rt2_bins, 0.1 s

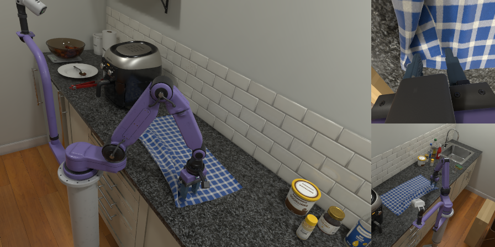R 322 -286 31, 0 1 -100, 100 -6 0, 43. Camera -245 -765 809, 60 60 -53, 77 -62 16

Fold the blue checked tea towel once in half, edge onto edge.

0 128 128 128 128 128 128 138
